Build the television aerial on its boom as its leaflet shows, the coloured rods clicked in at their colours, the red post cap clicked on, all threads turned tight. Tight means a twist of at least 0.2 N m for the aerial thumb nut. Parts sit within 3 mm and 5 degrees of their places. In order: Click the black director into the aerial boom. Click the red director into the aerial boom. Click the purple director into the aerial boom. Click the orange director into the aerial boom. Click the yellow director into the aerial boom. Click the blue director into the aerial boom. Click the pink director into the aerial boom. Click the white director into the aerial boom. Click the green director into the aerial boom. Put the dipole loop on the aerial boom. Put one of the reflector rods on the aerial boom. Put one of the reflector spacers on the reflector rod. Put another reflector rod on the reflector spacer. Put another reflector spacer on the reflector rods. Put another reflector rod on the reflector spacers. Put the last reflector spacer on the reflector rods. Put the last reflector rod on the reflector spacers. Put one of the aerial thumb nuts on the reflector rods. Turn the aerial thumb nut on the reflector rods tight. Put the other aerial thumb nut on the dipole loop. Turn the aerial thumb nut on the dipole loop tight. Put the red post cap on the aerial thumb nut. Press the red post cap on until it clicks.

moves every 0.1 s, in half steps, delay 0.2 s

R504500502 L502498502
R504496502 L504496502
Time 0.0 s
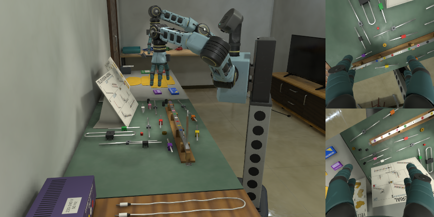C519 R488550656500600500469500405112t519434631i519566631m481566631r481434631e556526671 L495572559500600500531500595112t519566631i519434631m481434631r481566631e549533507

R504488502e498490498 L504486502e498488500
R504474500e498476500 L504474500e498474500
R504458500e500458502 L502458500e498458500
R504444500e496452498 L502444500e500446502
R504432502e491454489 L502430502e500436504
R504428502e487456483 L504426502e499434506
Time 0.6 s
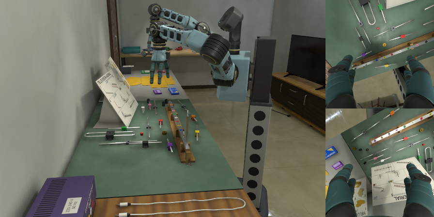C519 R488547656500600500469500405112t519434631i519566631m481566631r481434631e556523671 L495569559500600500531500595112t519566631i519434631m481434631r481566631e549530507

R504432502e491454487 L504430502e500436504
R504436500e495450492 L504436500e500438502
R504440500e498444498 L502438500e500440502
R504440502e498442500 L502440500e498440502
R504442502e500440502 L502440502e498440502
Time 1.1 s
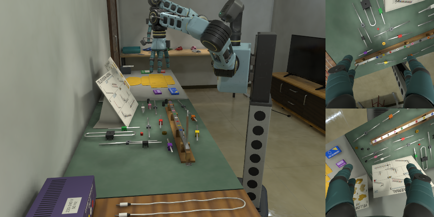C519 R488533656500600500469500405112t519434631i519566631m481566631r481434631e555513669 L495556559500600500531500595112t519566631i519434631m481434631r481566631e549518508

R504442502e500440502 L504440502e498440500
R506440503e498442500 L504438502e500438502
R506440503e498444498 L504440500e500440502
R506440503e498446498 L504440500e500442502
R504442500e496446496 L504440500e498442502
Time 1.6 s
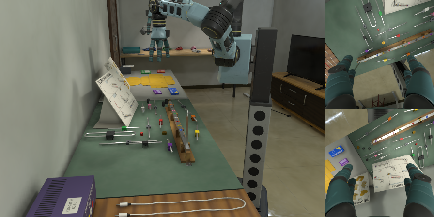C519 R488522656500600500469500405112t519434631i519566631m481566631r481434631e555501669 L495544559500600500531500595112t519566631i519434631m481434631r481566631e549506508

R504442500e498444498 L502440502e498442502
R504444502e500440502 L502444502e498442500
R504452502e507432513 L502450502e498444498
R506464503e507442513 L504464502e498456498
R506478503e505464508 L504478502
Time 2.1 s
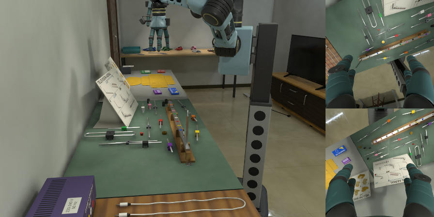C519 R488510656500600500469500405112t519434631i519566631m481566631r481434631e555490669 L495533559500600500531500595112t519566631i519434631m481434631r481566631e549495508

hold
hold
hold
L504496500
hold
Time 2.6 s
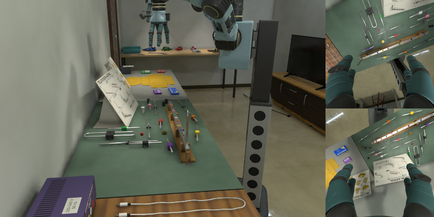C519 R488506656500600500469500405112t519434631i519566631m481566631r481434631e556482671 L495529559500600500531500595112t519566631i519434631m481434631r481566631e549489507

hold
R508496505500496500500
R511496509500488500500
R522500520500474500500e520478542
R537508533500458500500e540462570
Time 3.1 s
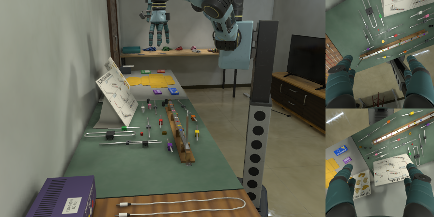C519 R488505656500600500469500405112t519434631i519566631m481566631r481434631e556482671 L495528559500600500531500595112t519566631i519434631m481434631r481566631e549489507

R558522551500440502500e564452602
R576536569500426502500e580456619
R591550580498418502500e589470630
R599560585500416500500e589488630
R601566585500416498500
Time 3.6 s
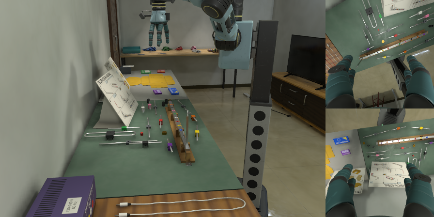C519 R496509665499600500503500400112t519434631i519566631m481566631r481434631e566475685 L495528559500600500531500595112t519566631i519434631m481434631r481566631e549489507

R601568585500418498500e577532631
R599568587500422498500e575548627
R597570587500424498500
R597570589502426498500
R599572589502426498500
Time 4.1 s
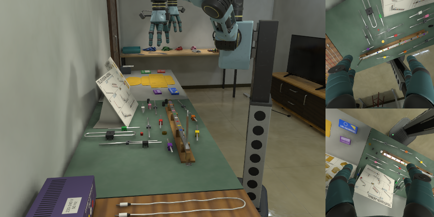C519 R515522681499600500555500417112t519434631i519566631m481566631r481434631e583476711 L495528559500600500531500595112t519566631i519434631m481434631r481566631e549489507

R597572587502426498500
R597572587502426498500e583606583
R597572587502426498500e586614572
R595574588502428498500
R595574588502426498500
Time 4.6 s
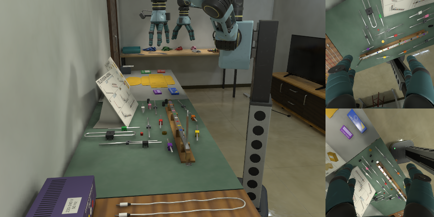C519 R534536698498600500589501454112t519434631i519566631m481566631r481434631e600491731 L495528559500600500531500595112t519566631i519434631m481434631r481566631e549489507

R595576586502426496500
R595576584502424496500
R595576584502422496500
R593578582502420496500e594626480
R589578580502418498500e595606466
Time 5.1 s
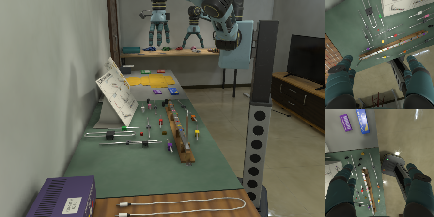C519 R552551715498600499600502503112t519434631i519566631m481566631r481434631e619517739 L495528560500600500531500595112t519566631i519434631m481434631r481566631e549489507

R578572569502424496500e590574462
R565562558504434496500e573542464
R545546540504452496500e555518473
R528534524502468496500e536504483
R515518511502484498500
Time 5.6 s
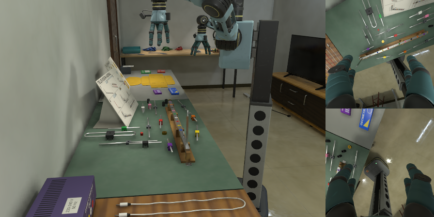C519 R567565728499600499585502552112t519434631i519566631m481566631r481434631e637537734 L495528560500600500531500595112t519566631i519434631m481434631r481566631e549489507

hold
hold
hold
hold
hold
hold
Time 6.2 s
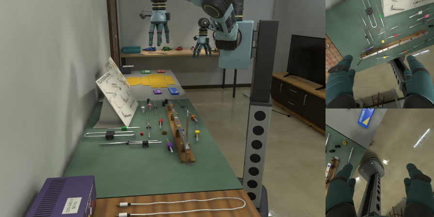C519 R569568731500600500580500561112t519434631i519566631m481566631r481434631e642538731 L495528560500600500531500595112t519566631i519434631m481434631r481566631e549489507

hold
R504498498
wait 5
L498502498502500502500
L494508496504500504500
L489514491505500506500e507510491
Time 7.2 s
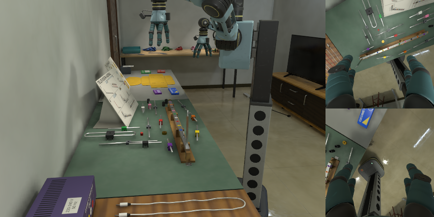C519 R569568731500600500580500560112t519434631i519566631m481566631r481434631e642538731 L495528560500600500531500595112t519566631i519434631m481434631r481566631e549489507

L481522488509500509500e511512489
L473530486513498511500e513516485
L467538483517500513500e516524479
L461548483519500516500e516530475
L457556482520502520500e516538473
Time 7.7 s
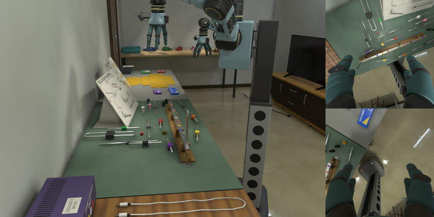C519 R569568731500600500580500560112t519434631i519566631m481566631r481434631e642538731 L492531558496600505531497595112t519566631i519434631m481434631r481566631e550491506

L453562486524504524500e517544471
L450570494526508526500e517552469
L448576502527512530500e513558471
L448582516529514533500e510562473
L451584530529518537500e506568474
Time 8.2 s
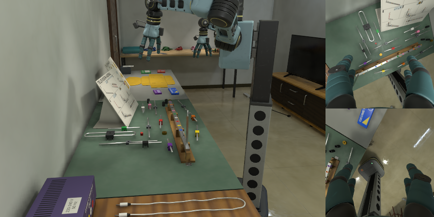C519 R569568731500600500580500560112t519434631i519566631m481566631r481434631e642538731 L483542556484597520534487593112t519566631i519434631m481434631r481566631e553498500

L454584550533522541500e500570480
R502500500 L457578577536526547500e491574485
L459564607541530556500e485574489
L462538635548530568500e476568496
L469504650551534583500e470564499
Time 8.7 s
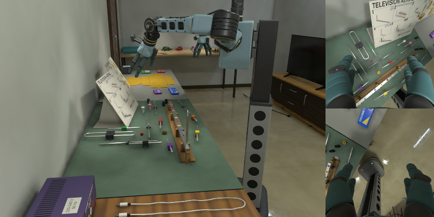C519 R569568731500600500580500560112t519434631i519566631m481566631r481434631e642538731 L472559563466584542549478584112t519566631i519434631m481434631r481566631e553512496

L481464649545542606500e469552505
L497424634524554639500e471542508
L515398610496562668500e475532508
L535386587468564690500e479524506
L556388573453562701500
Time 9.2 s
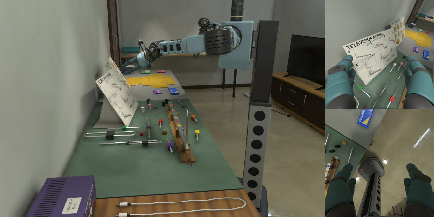C519 R569568731500600500580500560112t519434631i519566631m481566631r481434631e642538731 L465558590444540573578495562112t519566631i519434631m481434631r481566631e548524496

L579398565446560708500
L601418563446560710500
L622446557448564710500e481508508
L634480548450570706500e479508508
L642516532453578701500
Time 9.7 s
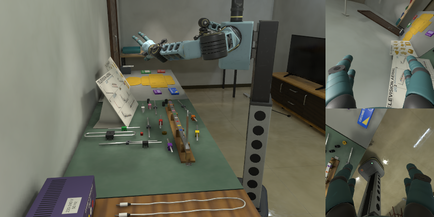C519 R569568731500600500580500560112t519434631i519566631m481566631r481434631e642539731 L475536606461493592529594519112t519566631i519434631m481434631r481566631e544528497

L636550510454586691500e475508510
Re498498500 L618576484453592673500e475478512
Re500500502 L592588458453594651500e475468512
L568592434449594632500e479462512
Re500500502 L552598408443598628500e481454512
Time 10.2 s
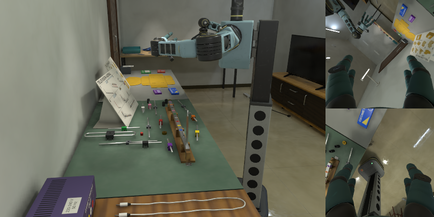C519 R569568731500600500580500560112t519434631i519566631m481566631r481434631e642538731 L502538612517508598418557510112t519566631i519434631m481434631r481566631e541529499

L530596386438598619500e485450511
L503584374435586601500e489456509
L483562376439570579500e493462507
L472542385445556559500e496466506
L469528395450546546500e495466508
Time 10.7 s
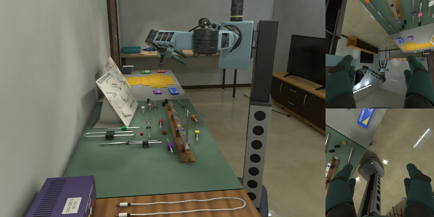C519 R569568731500600500580500560112t519434631i519566631m481566631r481434631e642538731 L511556598542559570414499552112t519566631i519434631m481434631r481566631e538523500

L468516405455538536500e498474504
L471508417459530531500e500476504
L476502432468522523500e500480504
L481498446474516518500
L487498463483510513500
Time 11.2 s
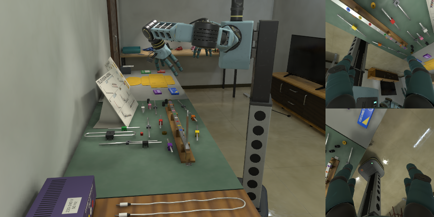C519 R569568731500600500580500560112t519434631i519566631m481566631r481434631e642537731 L505563577534588533436495577112t519566631i519434631m481434631r481566631e538518501

L494498477489506507500
hold
L500498496
hold
hold
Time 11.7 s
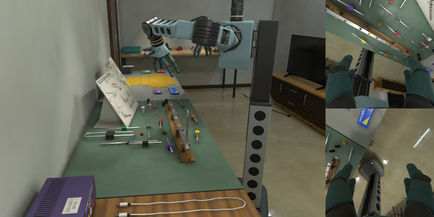C519 R569568731500600500580500560112t519434631i519566631m481566631r481434631e642537731 L502563569528594520443500582112t519566631i519434631m481434631r481566631e538516501

hold
hold
hold
L504498498
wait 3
L502510500t500498500i500502500m500502500r500498500
L502524500t500488500i500512500m500512500r500488500
L502550498t500488500i500512500m500512500r500488500
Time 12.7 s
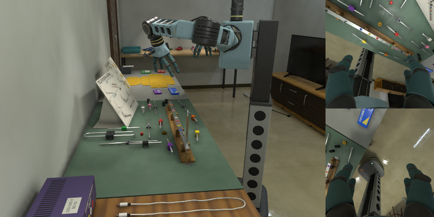C519 R569568731500600500580500560112t519434631i519566631m481566631r481434631e642537731 L503563569528594520443500582112t519566631i519434631m481434631r481566631e538516501

L502574498t500489500i500511500m500511500r500489500e496530498
L502604498t500489500i500511500m500511500r500489500e494534499
L502626498t500489500i500511500m500511500r500489500e492536499
L502642496t500489500i500511500m500511500r500489500e486534505
L502648496t500489500i500511500m500511500r500489500e481532506
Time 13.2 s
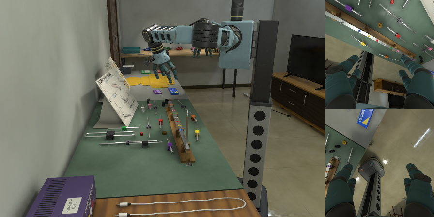C519 R569568731500600500580500560112t519434631i519566631m481566631r481434631e642537731 L503573569529594520443500582086t519551631i519448631m481448631r481552631e537519501

L502652496500500502500t500490500i500511500m500511500r500489500e475532512
Re498504500 L502652498t500496500i500504500m500504500r500496500e470534520
L502652498t500497500i500505500m500505500r500495500e464534525
L504648498t500496499i500505499m500505499r500495499
L504636498t500486497i500520496m500520496r500480496
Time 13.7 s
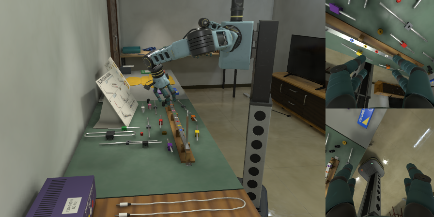C519 R569568731500600500580500560112t519434631i519566631m481566631r481434631e642538731 L502602569529594519443501582056t519535631i519463632m481463632r481537632e533525503

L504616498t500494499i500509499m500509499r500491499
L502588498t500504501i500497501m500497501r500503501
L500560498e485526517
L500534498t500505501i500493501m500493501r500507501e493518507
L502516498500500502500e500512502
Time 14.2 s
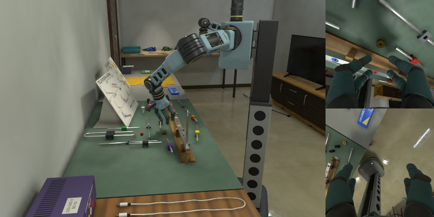C519 R569568731500600500580500560112t519434631i519566631m481566631r481434631e642538731 L503627569529594520443501582038t519528630i519474630m481474630r481526630e526531509

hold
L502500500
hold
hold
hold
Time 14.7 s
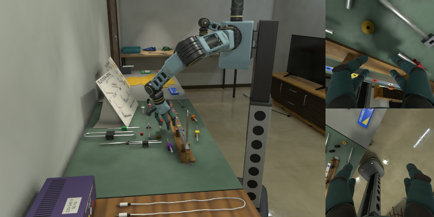C519 R569568731500600500580500560112t519434631i519566631m481566631r481434631e642538731 L503632569528594519443500582049t519533631i519467631m481467631r481533631e525534510

hold
L500492496
L495486490
L486482473
L476484454
L467490441
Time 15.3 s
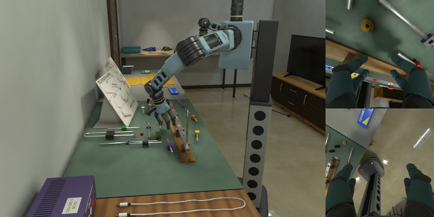C519 R569568731500600500580500560112t519434631i519566631m481566631r481434631e642538731 L502631568528594519443500582049t519533631i519467631m481467631r481533631e525534510

L465500437
L472510449
L481514466
L492512481
hold
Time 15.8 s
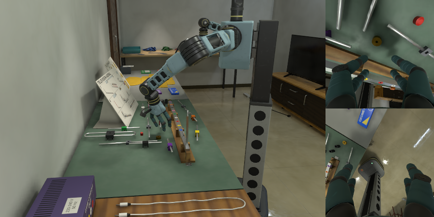C519 R569568731500600500580500560112t519434631i519566631m481566631r481434631e642538731 L497630559528594520443500582049t519533631i519467631m481467631r481533631e528533507

hold
hold
hold
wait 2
L500518498t500488500i500512500m500512500r500488500
L498538496
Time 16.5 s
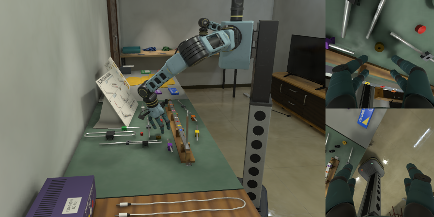C519 R569568731500600500580500560112t519434631i519566631m481566631r481434631e642538731 L495631556528594519443500582049t519533631i519467631m481467631r481533631e528534507

L499552494t500487500i500512500m500512500r500487500
L498552496t500497499i500504499m500504499r500496499
L500538498t500494498i500509497m500509497r500491497
L502522498500500502500t500495500i500505500m500505500r500495500
L502508498t500496501i500501501
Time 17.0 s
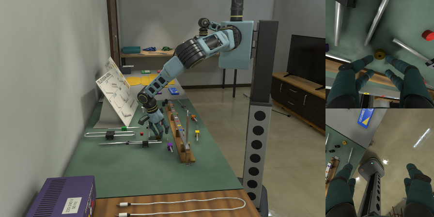C519 R569568731500600500580500560112t519434631i519566631m481566631r481434631e642538731 L495639556529594520443500582024t519520631i519479631m481479631r481520631e525536510

Lt500502500i500498500m500502501r500498501
Lt500496498i500508497m500506498r500494498
Lt500489495i500518493m500515493r500486493
Lt500484494i500525490m500521490r500480490
Li500523490m500516492
